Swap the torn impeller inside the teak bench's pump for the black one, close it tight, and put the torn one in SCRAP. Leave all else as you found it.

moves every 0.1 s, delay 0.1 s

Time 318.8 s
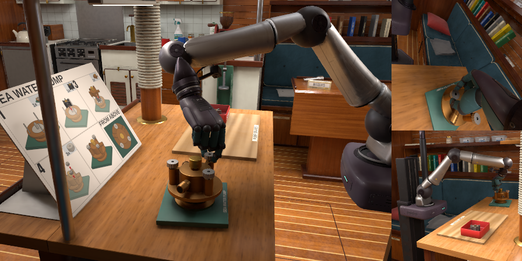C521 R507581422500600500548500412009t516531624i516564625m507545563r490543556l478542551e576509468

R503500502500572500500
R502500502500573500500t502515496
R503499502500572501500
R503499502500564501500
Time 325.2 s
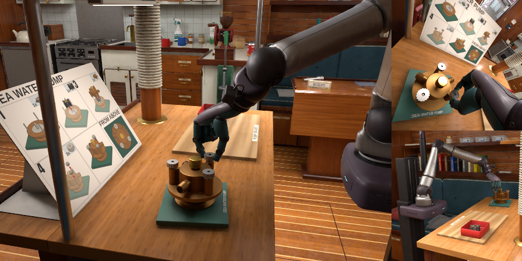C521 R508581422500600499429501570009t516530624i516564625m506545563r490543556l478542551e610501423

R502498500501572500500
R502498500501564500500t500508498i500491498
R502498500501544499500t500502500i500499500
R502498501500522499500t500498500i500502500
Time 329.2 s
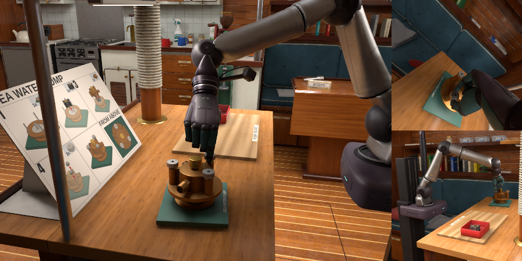C521 R508581422501600500469500405010t512529624i515563625m506544569r490540562l479540555e596496464

R502498501500557501500m500500497r500500497l500500498
R502499501499550501500
R502499501500547501500t503512497i502486496m500500497r500501498l500501498
R502499501500544501500
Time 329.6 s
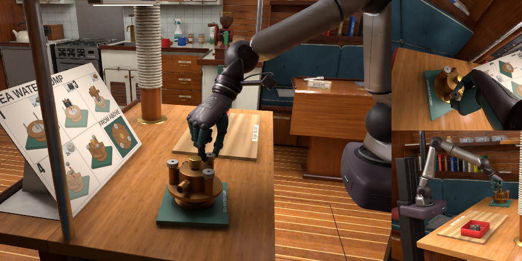C521 R508581422501600500416501445009t515531624i515564625m507544566r490540559l479540553e608491457

R502499501500543501500
R502499501500543500500m500501498r499501499l500501499
R502499501500545500500e512506457
R501499501501547500500
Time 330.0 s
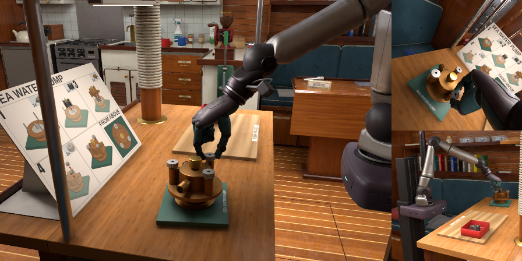C521 R508581422501600499400501493009t515531624i515565625m507544563r490541557l478541551e614491446

R502499501501552501500t501511497r500501499
R502499501501560500500
R502498501501567500500
R501498501501571500500
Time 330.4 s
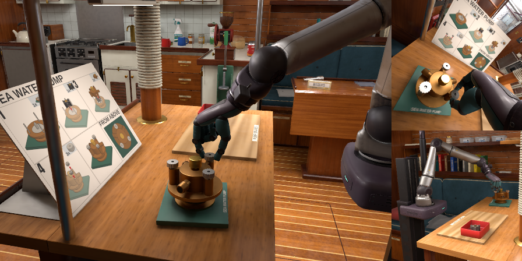C521 R508581422500600498416501554009t516531624i515564625m507545562r490542556l478542551e613498427

R501498500501572500500
R502498500501573500500
R502499500501564499500t501508498i502492498
R502499500500543499500t500501500i500499500
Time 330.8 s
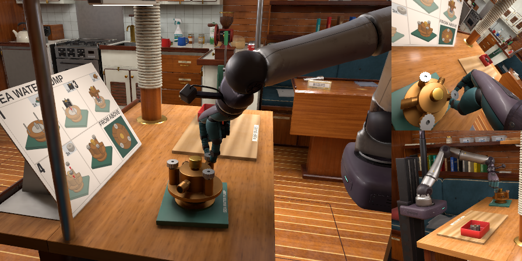C521 R508580422499600499486500599009t515530624i515564625m507545562r490542556l478542551e599513411

R502499501500513499500t500498500i499502500
R502498501499477500500t501496500i500504500
R501498501500449500500t501496500i500504500
R501497501500433500500
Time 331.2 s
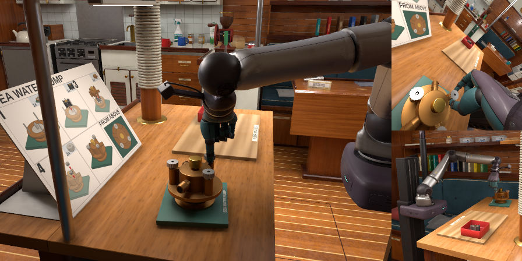C521 R508580422500600499495501600014t516527624i515567625m507545562r490542556l478542551e601511412

R501497501500428500500i500502500m500499504r500500503l500499501
R501497501500426500500m500498507r500499504l500498505
R501496500500429501500m500498507r500497504l500499504
R501497500500436502500m500500506r500499505
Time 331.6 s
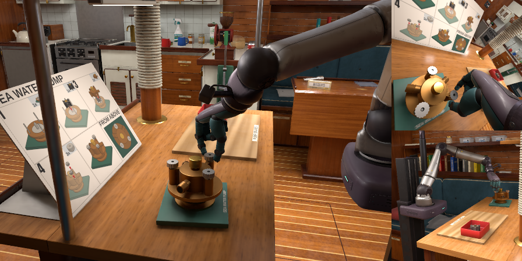C521 R508580423502600499423502564017t516525624i515569625m507543568r490541560l478540554e613497430

R501498500500443502500t500499500m500501505r500500505l500500502
R501498500499448502500
R501498501499452501500r500500502
R500497502499455501500r500500501l501500502
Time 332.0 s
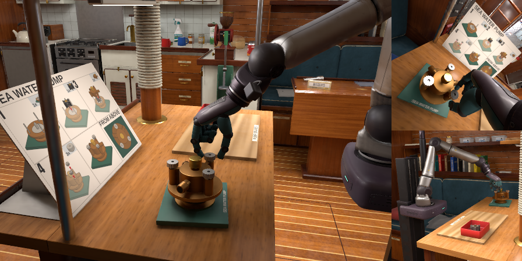C521 R509580422501600500400501501018t516524624i515570625m507543573r490541565l478540557e614491447

R500497501500456501500
R500497501499455502500
R500497500499454502500l500500501
R500498501498452501500l500499501e473508521
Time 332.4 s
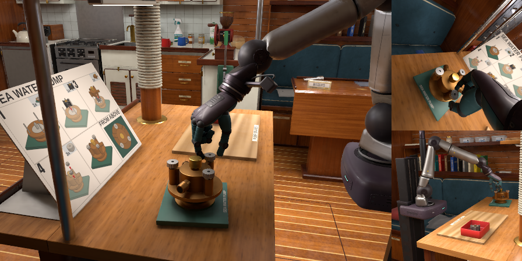C521 R509580422501600501413501451018t516524624i515570625m507543574r490541566l479540558e608491458

R500498500499445501500
R500498500499437500500
R500499500499430500500
R500501501498427500500
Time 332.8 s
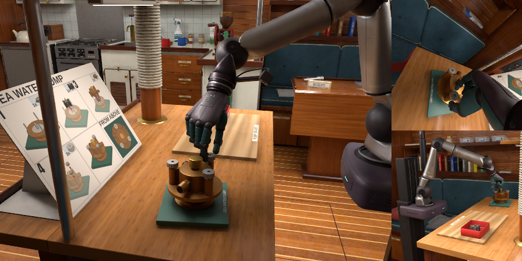C521 R508579422500600501462501408018t516524624i515570625m507543574r490541566l478539559e594497464

R500502501498426500500
R501502501499429500500t500504500i500495500
R501502502499447500500t499512500i500488500
R501501502500469499500
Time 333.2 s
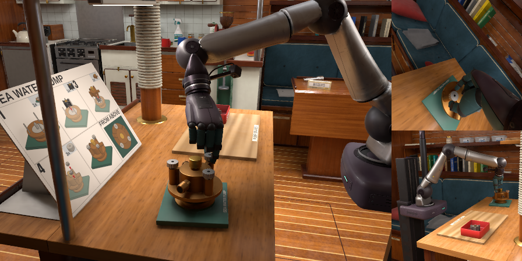C521 R508580422499600500544500410014t516526624i515567626m507543574r490541566l478539559e575510466

Rt500503499i500498499
Rt501507497i502493496m500500498r500500498l500501498
Rt501513495i502487494m500500497r500500497l501500497
Rm500500497r500500497l501501497
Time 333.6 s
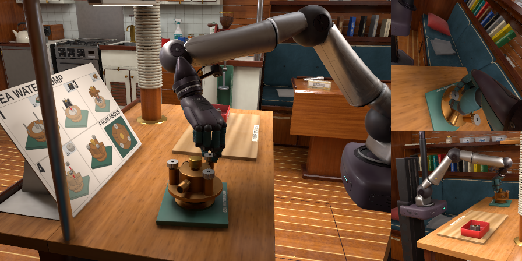C521 R508580422500600500559500419009t515529624i516563625m507544573r490541565l478539558e572513465

Rt501515496i502486496m500500497r500500497l501501498
R501499500499502500500m500500497r500500497l500500498
R501499500500521501500m500500497r500500497l500500498
R501499500500545501500m500500497r500500497l500500498e534470505
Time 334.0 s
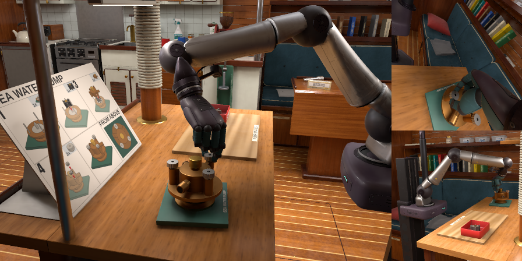C521 R508581422500600500555500416009t516530624i515563625m507544568r490540560l479540555e573512466

R502499501500564500500
R501499501499571500500m500500497r500501497l500501498
R501499502499572500500
R501499502500572501500
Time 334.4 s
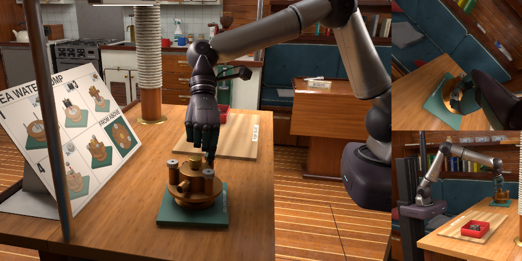C521 R508581422501600500479500402009t514529624i516562625m507544565r490541557l478541552e591498465

R502499502500565501500m500501498r499501499l500501499
R502499502500557501500
R502499502500550501500
R502499502500546501500
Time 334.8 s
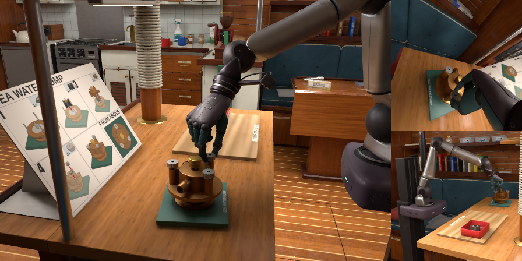C521 R508581422501600500420501440009t514531624i515564625m507545563r490542556l478542551e606492459

R502499501500543501500
R502499501500542501500
R502500501501542500500e516503461
R502499501501544500500
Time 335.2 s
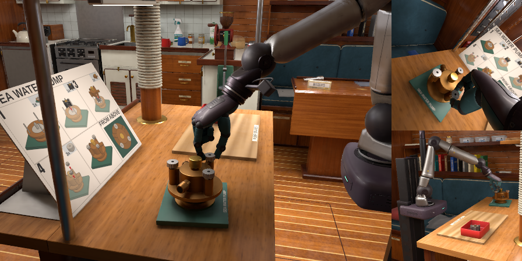C521 R508581422500600498401500487008t515531624i515564625m507545563r490542556l478542551e613491449

R502499501502547500500
R502499501502551500500
R502499501502559500500
R502499501502567500500
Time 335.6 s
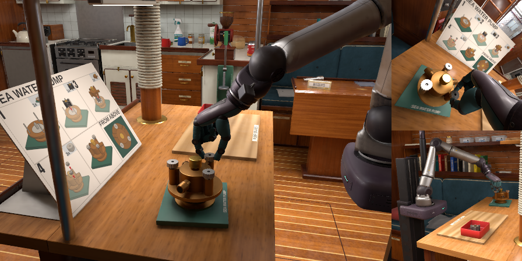C521 R508581422500600498411501545009t516531624i515564625m507545563r490542556l478542551e615495432

R502498501502572500500
R502498500501573500500
R502499500500572500500
R502499500500564499500t500508498i501491498
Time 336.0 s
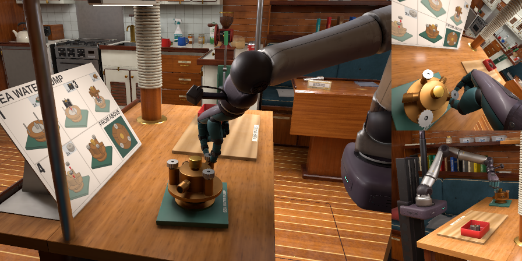C521 R508581422499600499476500597009t516530624i515564625m507545563r490542556l478542551e604510413

R502499500500543499500t500502500i500499500
R502499501500513499500t500498500i500502500
R503499501500476499500t500497500i500504500
R502498502500449500500t501496500i500504500
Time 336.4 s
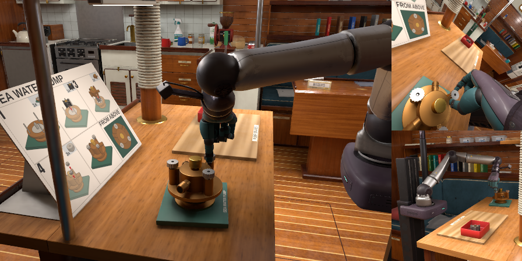C521 R508581422500600500503500600013t516528625i515566625m507545563r490542556l478542551e597516410

R502497501500433500500i500503500
R501496501500428500500t500497500m500499503r500499502l500499502
R501497500500426500500i500501500m500499506r500499504l501498503
R501497500500429501500t499499500m499500506l501497504
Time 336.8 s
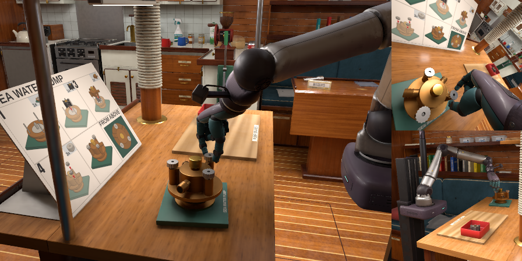C521 R508580423502600499423502564017t516524624i515569625m507544567r490541559l478540554e612500424

R501497500500436502500t499499500m499500506r500499506l501498503
R501498500500443502500m500500505l501499503
R501498500500448502500m500499504r500500504
R501498500500452501500m500500502l500500502
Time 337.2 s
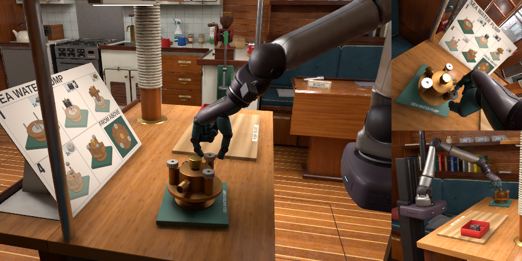C521 R508580422501600500400501502018t515524624i515570626m506543573r490540565l479539557e614492443

R501497501499455501500m500500501r500500502
R500498501499456501500l500500501
R500498501499455502500l500500501
R500497500499454502500
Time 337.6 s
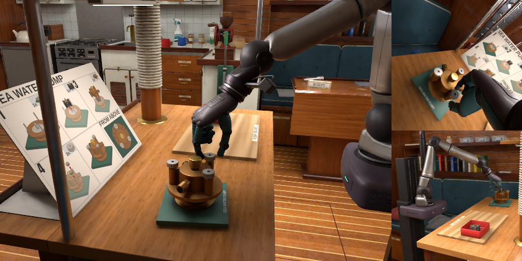C521 R508580423501600501410501457018t515524624i515570626m506543574r490540566l478539559e610491455

R500497500499452501500e473507521
R500498500499444500500
R500499500499436500500
R500500500498430500500
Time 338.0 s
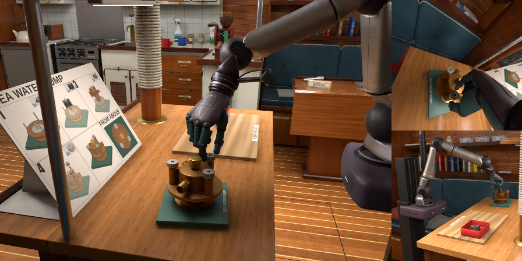C521 R508580422501600502452502412018t515524624i515570626m506543574r490540566l478539559e599495462

R500501500498427500500
R501502501498426500500e437540504
R501502501499429500500t500505500i500495500
R501502501499447500500t500512500i501488500
